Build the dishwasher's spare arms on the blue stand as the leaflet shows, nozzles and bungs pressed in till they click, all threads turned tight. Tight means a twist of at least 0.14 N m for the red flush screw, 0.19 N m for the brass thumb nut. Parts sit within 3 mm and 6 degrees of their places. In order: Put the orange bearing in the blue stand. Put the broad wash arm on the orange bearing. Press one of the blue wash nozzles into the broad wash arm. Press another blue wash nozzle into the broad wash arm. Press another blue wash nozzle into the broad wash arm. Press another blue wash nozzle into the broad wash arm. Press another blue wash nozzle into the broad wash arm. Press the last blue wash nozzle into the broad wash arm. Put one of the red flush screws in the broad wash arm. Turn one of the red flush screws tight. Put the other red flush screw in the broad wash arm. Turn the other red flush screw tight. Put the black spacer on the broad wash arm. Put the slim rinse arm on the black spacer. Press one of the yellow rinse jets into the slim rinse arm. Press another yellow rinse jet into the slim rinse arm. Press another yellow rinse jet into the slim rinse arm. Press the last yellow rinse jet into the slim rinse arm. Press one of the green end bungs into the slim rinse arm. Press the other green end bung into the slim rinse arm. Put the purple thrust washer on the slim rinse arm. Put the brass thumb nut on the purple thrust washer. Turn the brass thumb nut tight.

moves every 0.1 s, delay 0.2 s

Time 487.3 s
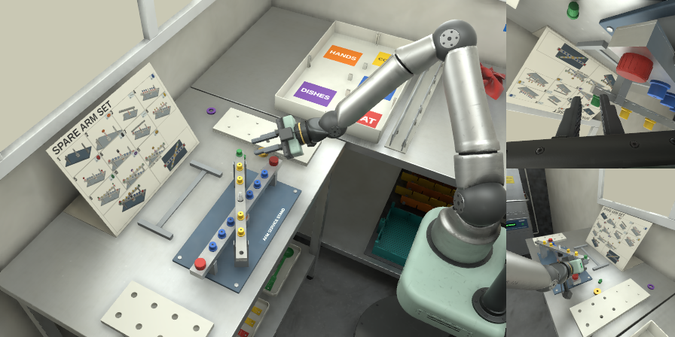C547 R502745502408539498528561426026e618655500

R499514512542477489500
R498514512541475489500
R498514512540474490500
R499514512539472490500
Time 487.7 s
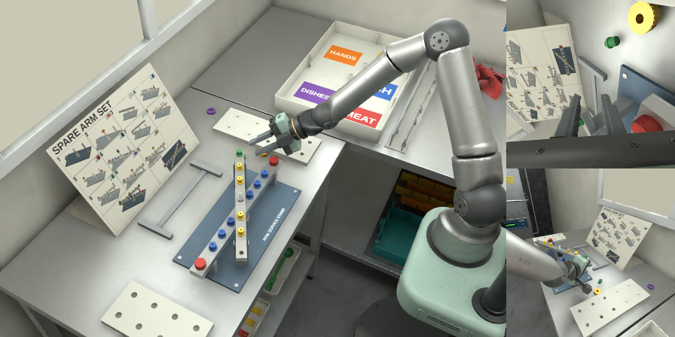C547 R502750506415553497553583481026e612652494

R498513511538470490500e487502496
R499514512536469490500e480500490
R498514511535467489500e473498484
R498514511533466489500e471499482
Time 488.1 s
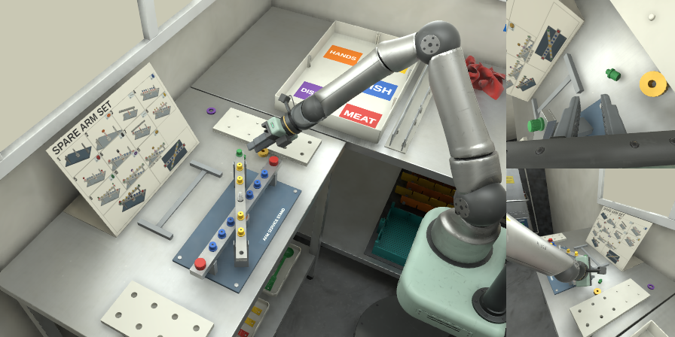C547 R501756511426567498556564553026e606653493

R499514511531466490500
R499513510527468491500
R499510509521474492500
R499508506515480494500
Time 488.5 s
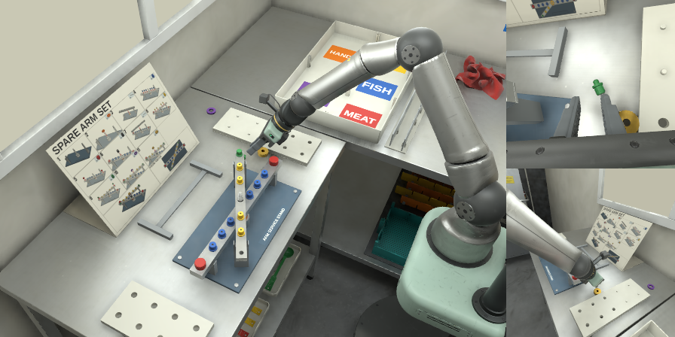C547 R500762517438578498522519596026e595653486

R500505503508489497500
hold
hold
R494509500
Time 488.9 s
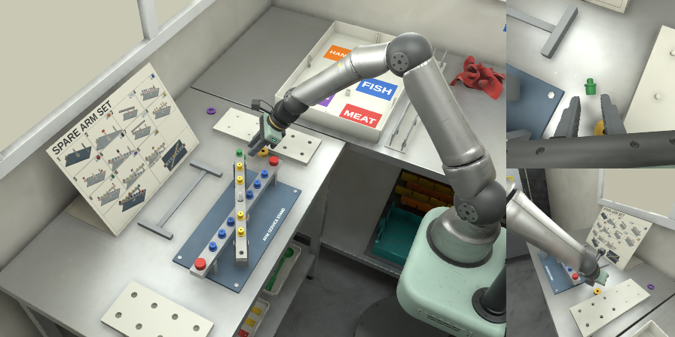C547 R500765519444583499498500600026e589655484

R488517500500501500500
R488518500
R493512500
R496507500
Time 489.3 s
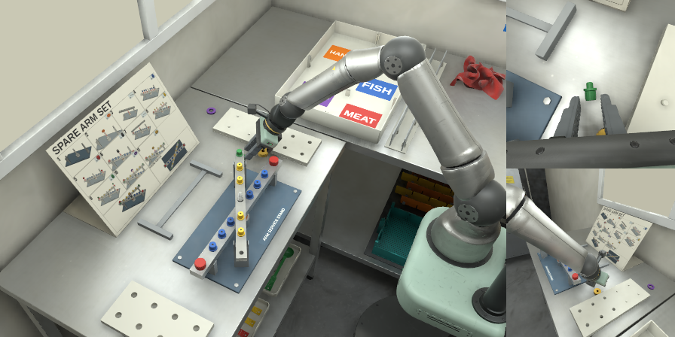C547 R497770519444583499499500600026e586658485

R498503500500500500474
hold
R500500500
hold
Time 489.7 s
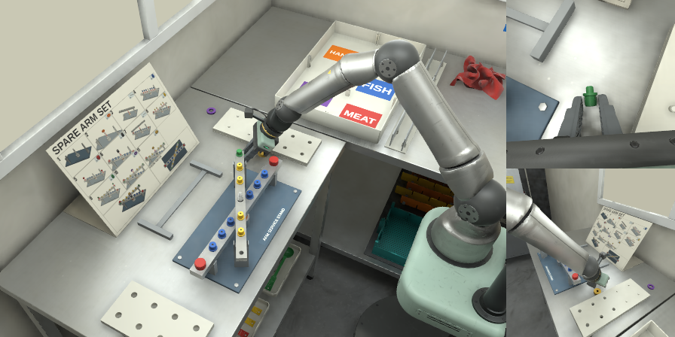C547 R495772519444583499499500600013e584661486

R501498500
R507489500e509491499
R514478500
R519463501504496501500
R520455498508491501500
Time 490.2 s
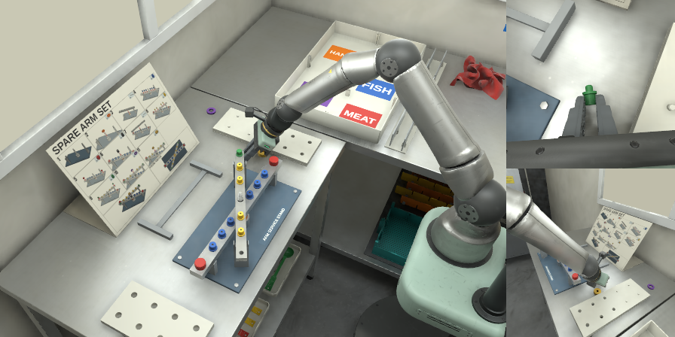C547 R496770519444583499499500600013e585659486

R513454491514486502500
R503458481520481503500e525474478
R497466468524477503500
R495472457526476502500
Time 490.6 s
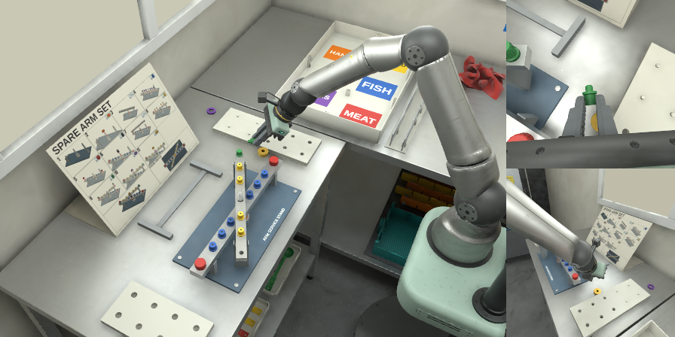C547 R504752517442581503486487598013e596646478

R495476451528476502500
R496478450528477501500
R496479451527478500500
R494480450528478500500
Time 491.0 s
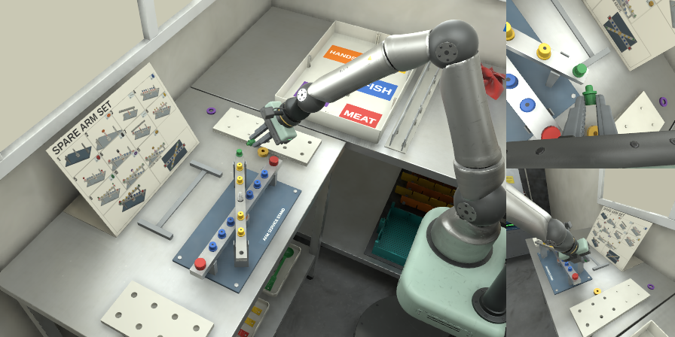C547 R502739500436576512455451575013e604637466

R495483451528479499500e504489459
R495486452527481498500e504492463
R495489451528481497500e503495469
R496492449529481496500
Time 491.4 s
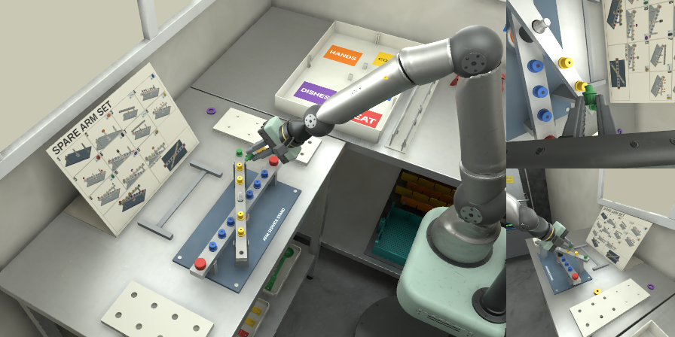C547 R500730478431569521437428529013e607631449

R495495447530481496500
R495498446531482495500
R494501446531482495500
R495505445531483494500
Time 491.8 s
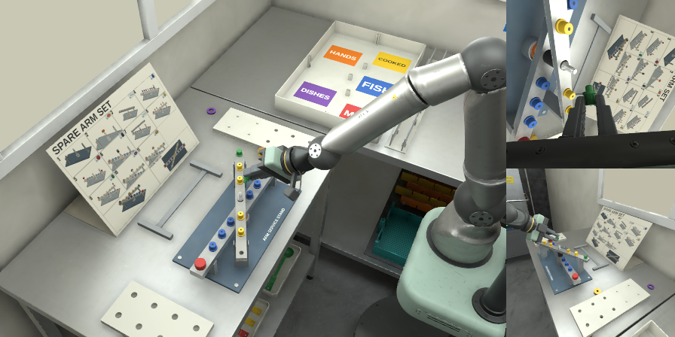C547 R498726455427561530432430478013e608629437

R495507446532484494500
R495507446532485493500
R495508452529487493500
R496511459525489494500
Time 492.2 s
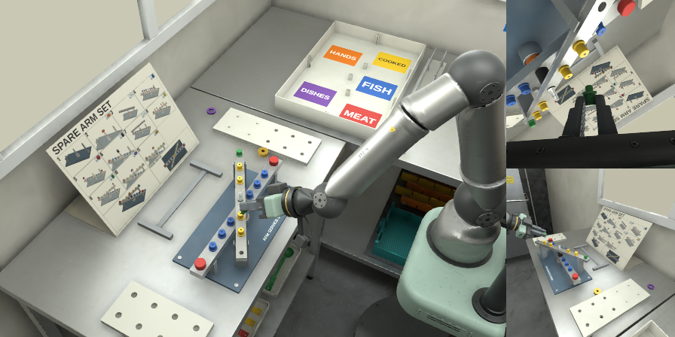C547 R496728431423552538439458433013e600632429

R497516474519492495500
R498521489513494496500
R499515497507497498500
R500506500
